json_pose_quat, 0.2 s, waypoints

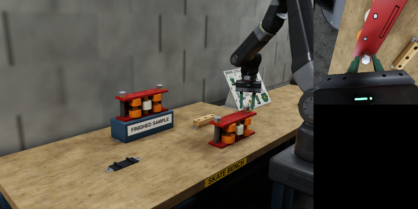R 441 -164 129, 0 0 -100, 86 51 0, 39. Base. Camera -263 1031 504, 72 -64 -26, -67 -74 -1
{"arm": {"position": [0.441, -0.164, 0.129], "rotation": [0.001, 0.497, 0.868, 0.000], "gripper": 0.039}, "base": [0.000, 0.000, 0.000]}

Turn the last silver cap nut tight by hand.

{"arm": {"position": [0.441, -0.164, 0.128], "rotation": [0.000, 0.497, 0.867, 0.000], "gripper": 0.000}}
